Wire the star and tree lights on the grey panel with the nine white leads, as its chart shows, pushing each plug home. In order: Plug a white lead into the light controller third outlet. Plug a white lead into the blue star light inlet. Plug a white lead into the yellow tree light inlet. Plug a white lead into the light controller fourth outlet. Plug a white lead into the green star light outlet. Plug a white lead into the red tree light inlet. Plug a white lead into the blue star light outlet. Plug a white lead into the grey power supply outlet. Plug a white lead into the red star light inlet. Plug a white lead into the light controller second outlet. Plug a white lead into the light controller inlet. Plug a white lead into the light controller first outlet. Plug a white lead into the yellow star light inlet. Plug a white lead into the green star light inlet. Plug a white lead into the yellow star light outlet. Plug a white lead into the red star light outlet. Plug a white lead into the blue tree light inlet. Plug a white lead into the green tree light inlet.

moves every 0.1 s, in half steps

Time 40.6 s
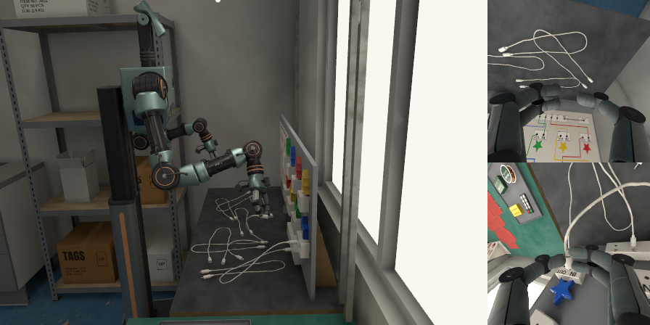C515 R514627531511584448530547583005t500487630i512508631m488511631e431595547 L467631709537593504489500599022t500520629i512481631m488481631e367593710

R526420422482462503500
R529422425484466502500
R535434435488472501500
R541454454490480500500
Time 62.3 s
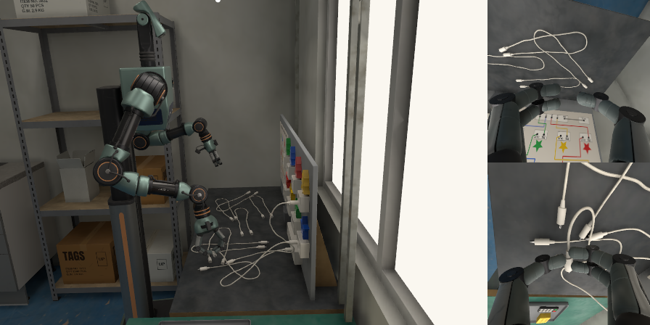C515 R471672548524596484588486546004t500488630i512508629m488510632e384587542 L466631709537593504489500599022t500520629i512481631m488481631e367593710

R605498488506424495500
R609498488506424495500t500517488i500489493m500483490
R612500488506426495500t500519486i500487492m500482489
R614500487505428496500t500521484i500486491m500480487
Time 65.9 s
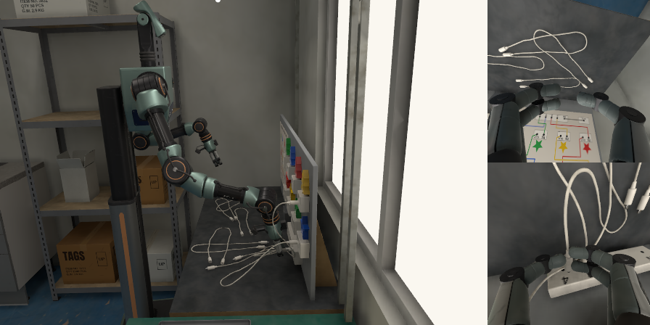C515 R531669545522595523499476597004t500488631i512508630m488510632e442590544 L467631709537593504489500599022t500520629i512481631m488481631e367593710

R518502504
R511508502
R503516500
R500518500
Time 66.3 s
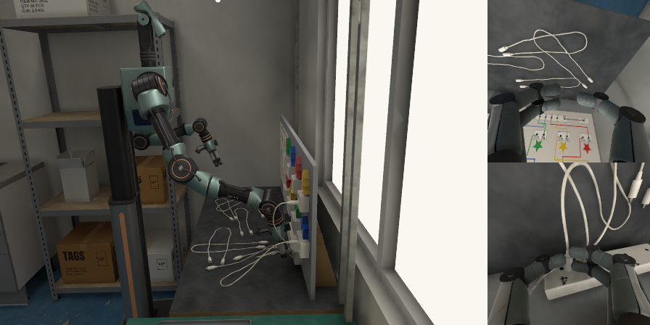C515 R533672546522595524499476597004t500488631i512508630m488510632e447589546 L467631709537593504489500599022t500520629i512481631m488481631e367593710

R498518497
R498512494497500500500
R499504491
R497500490
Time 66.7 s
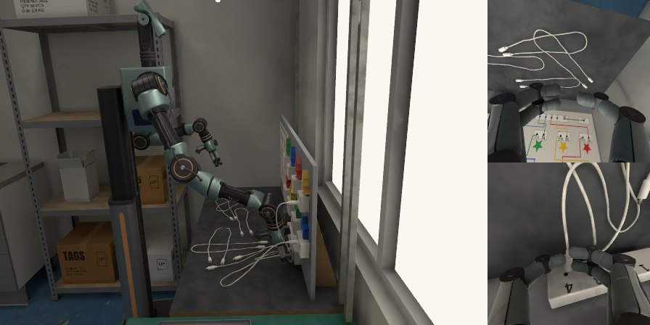C515 R533675544522595523499477597004t500488631i512508630m488510632e448589547 L467631709537593504489500599022t500520629i512481631m488481631e367593710

R499496491
hold
hold
hold
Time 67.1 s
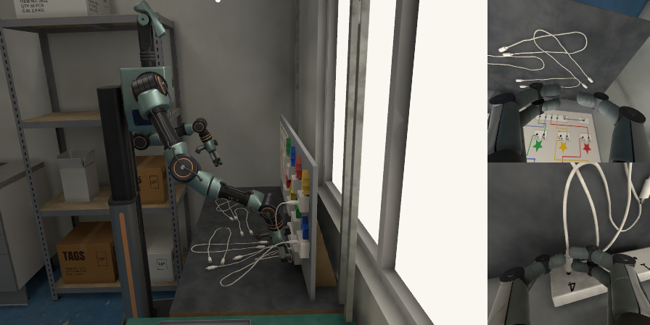C515 R533674543522595523499477597004t500488631i512508630m488510632e448588546 L467631709537593504489500599022t500520629i512481631m488481631e367593710

hold
hold
R496498501
hold
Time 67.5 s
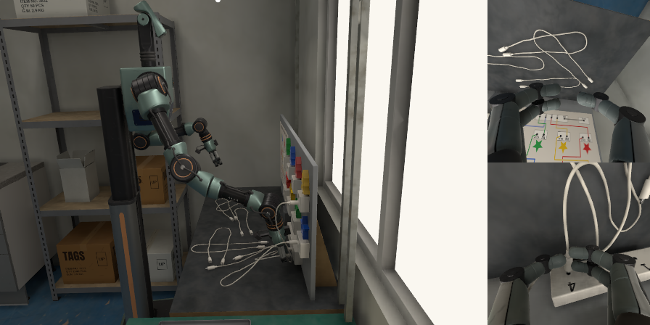C515 R533675543522595522499477597004t500488631i512508630m488510632e448588546 L467631709537593504489500599022t500520629i512481631m488481631e367593710

hold
hold
R504496499
R512496499503500500500
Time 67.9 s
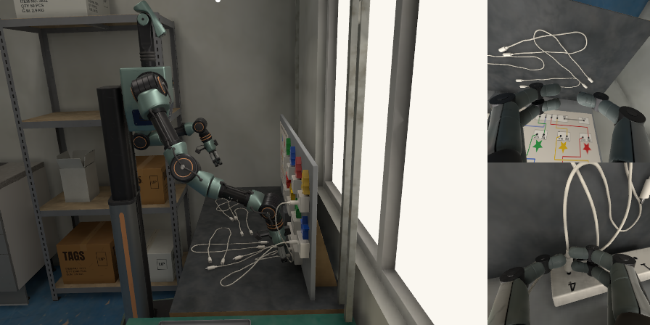C515 R534674543522595523499477597004t500488631i512508630m488510632e449588546 L467631709537593504489500599022t500520629i512481631m488481631e367593710

R516496501
R516496501
R516494501t500518487i500488493m500482489
R517494500t500519486i500486492m500481488
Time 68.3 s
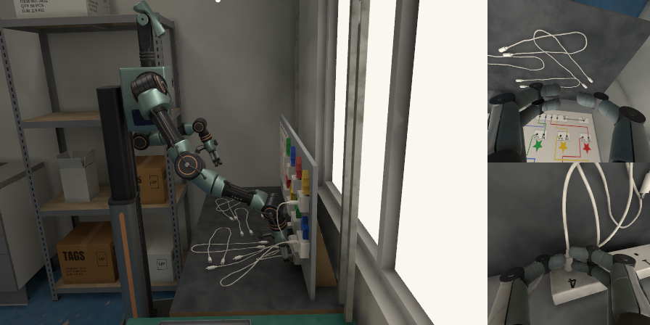C515 R535674543521595524499476597004t500488631i512508630m488511632e453586547 L466631709537593504489500599022t500520629i512481631m488481631e367593710

R519494499t500521483i500485490m500479486
R522492499
hold
hold
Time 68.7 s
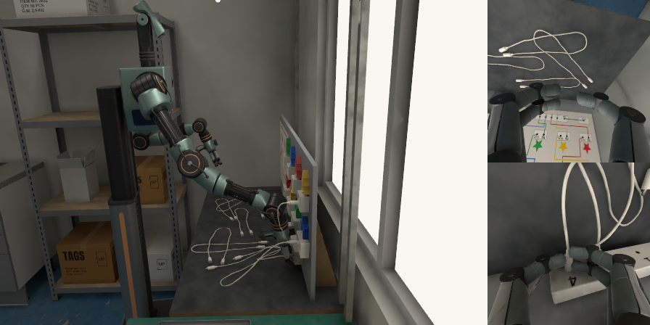C515 R537674543521595524499476597004t500488630i512508630m488511632e455585548 L466631709537593504489500599022t500520629i512481631m488481631e367593710

hold
R504496499
R497498502
R494498502
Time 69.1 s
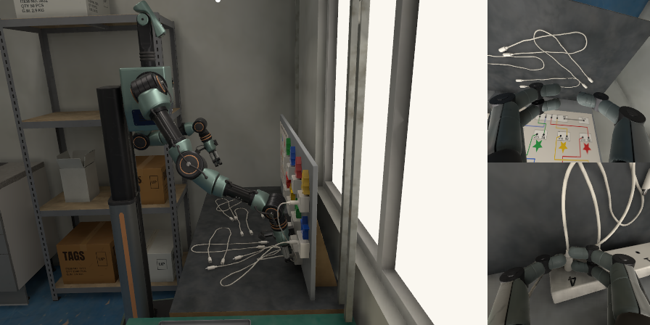C515 R536674543522595524499476597004t500488631i512508630m488510632e454586548 L467631709537593504489500599022t500520629i512481631m488481631e367593710

R491500501
Rt500520485i500486491m500480488
Rt500517488i500489493m500483490
Rt500519486i500487492m500481489
Rt500521484i500486491m500480487
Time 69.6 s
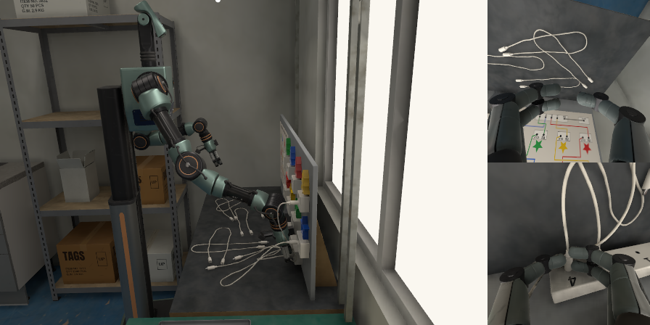C515 R536674543522595524499476597004t500488631i512508630m488510632e453586547 L467631709537593504489500599022t500520629i512481631m488481631e367593710

Rt500521483i500485490m500479486
R494500502
R497498502
Rt500515488i500491493m500486490
Rt500503495i500502498m500498495
Rt500493499i500510500m500508498
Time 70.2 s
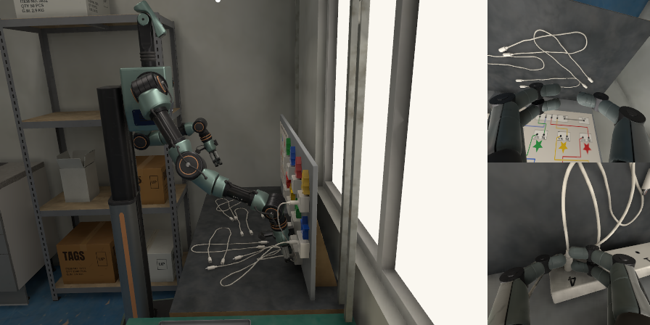C515 R536675543522595524499476597005t500488630i512508629m488510632e453586548 L467631709537593504489500599022t500520629i512481631m488481631e367593710

Rt500491500i500511501m500509498
Rt500491501i500510502m500509500
Rt500496500i500505501m500504500
R499498498i500501501m500501501
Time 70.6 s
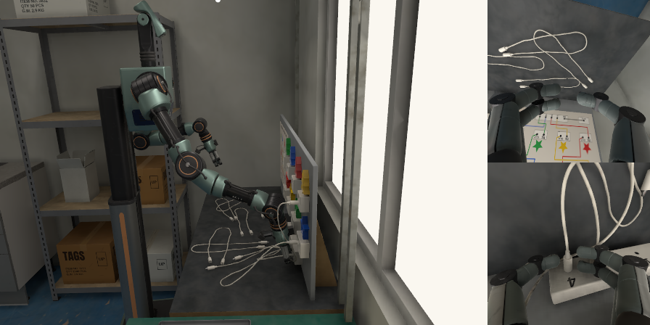C515 R536674543522595524499476597023t500479630i512519631m488519630e453586548 L466631709537593504489500599022t500520629i512481631m488481631e367593710

Rt500501500
hold
hold
R488484497497514500500
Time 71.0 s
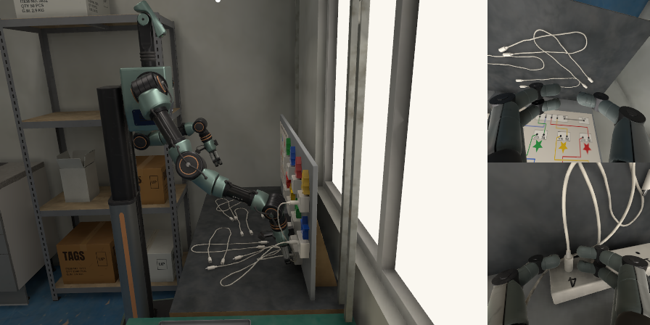C515 R536675543522595524499476597022t500480630i512519631m488519631e453586548 L467631709537593504489500599022t500520629i512481631m488481631e367593710

R475472496497530500500
R459466498494546499500
R453468499494558499500
R450476506494564499500
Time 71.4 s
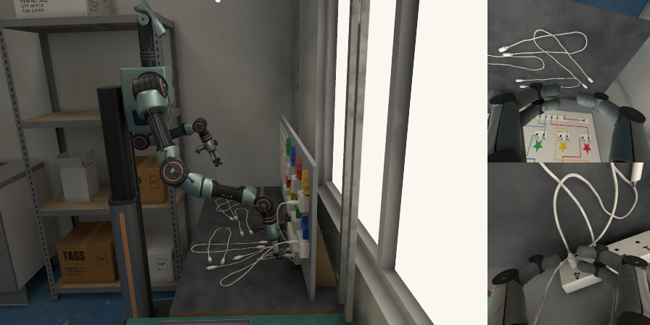C515 R530669542527595513528480594022t500480630i512519631m488519631e437591543 L467631709537593504489500599022t500520629i512481631m488481631e367593710

R453486514496568501500
R458494520497568502500
R459496522495570504500
R459498522495570504500
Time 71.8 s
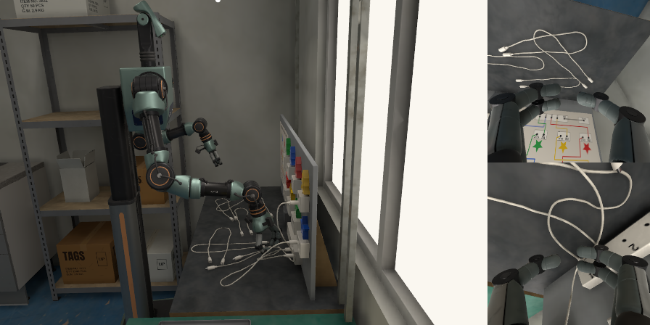C515 R521667545528596496568483571022t500480630i512519631m488519631e426595546 L467631709537593504489500599022t500520629i512481631m488481631e367593710

R461498521495570504500
R464498521496568505500
R465498520496568505500
R465498520496568505500
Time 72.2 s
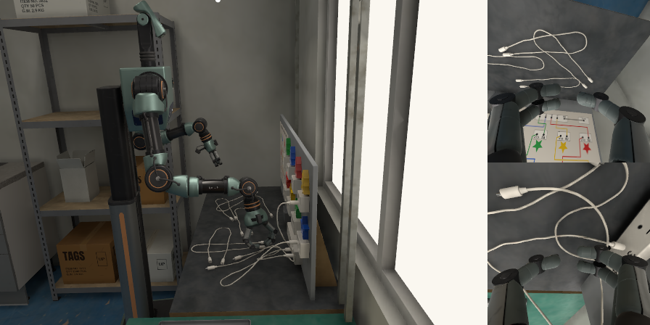C515 R513667549519596481594487531022t500480630i512519631m488519631e424598554 L467631709537593504489500599022t500520629i512481631m488481631e367593710

R465500520497568507500
R465500520499568506500
R465500520499568506500
R464500521500566507500
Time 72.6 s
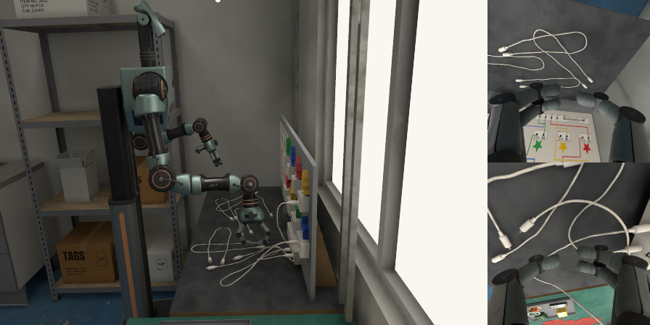C515 R506667553505596474598491484022t500480630i512519631m488519631e425600561 L467631709537593504489500599022t500520629i512481631m488481631e367593710

R462502522502568506500
R461504521502568506500
R459506522502568506500
R458512520504566505500
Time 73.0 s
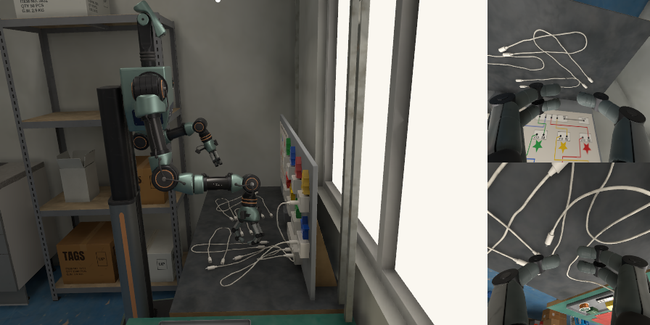C515 R498668558488597477580496440022t500480630i512519631m488519631e426600565 L467631709537593504489500599022t500520629i512481631m488481631e367593710

R460520519504562505500
R468530513504554505500
R481532508504540502500
R494520502503522500500
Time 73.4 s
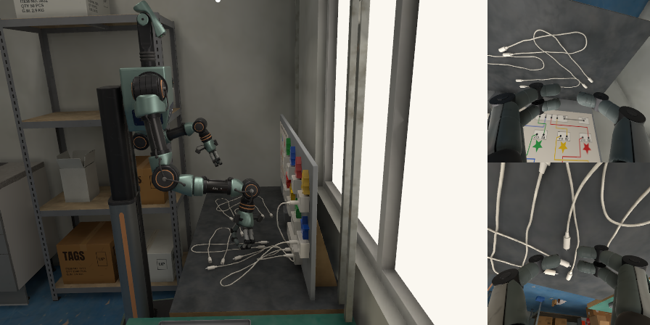C515 R492673561479597485554499416022t500480630i512519631m488519631e427600564 L467631709537593504489500599022t500520629i512481631m488481631e367593710

R497506500
hold
R497498500500500500500
Rt500496500i500504500m500504500
